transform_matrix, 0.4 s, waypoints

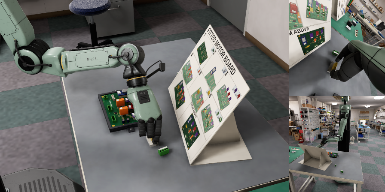R 488 -389 35, 1 0 -100, -8 -100 0, 21, tips 20 28 149, 20 84 150, 8 52 89, -13 48 80. Base. Camera 160 -1238 819, 28 77 -57, 93 -36 -4
matrix: 0.997 -0.080 0.012 0.488 -0.080 -0.997 -0.004 -0.389 0.012 0.003 -1.000 0.035; gripper: 0.021; thumb: 0.020 0.028 0.149; index: 0.020 0.084 0.150; middle: 0.008 0.052 0.089; ring: -0.013 0.048 0.080
base: 0.000 0.000 0.000

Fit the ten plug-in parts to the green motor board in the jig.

matrix: 0.996 -0.089 0.010 0.488 -0.089 -0.996 -0.006 -0.389 0.010 0.005 -1.000 0.032; gripper: 0.010; thumb: 0.020 0.035 0.149; index: 0.021 0.074 0.150; middle: 0.008 0.052 0.090; ring: -0.014 0.048 0.079
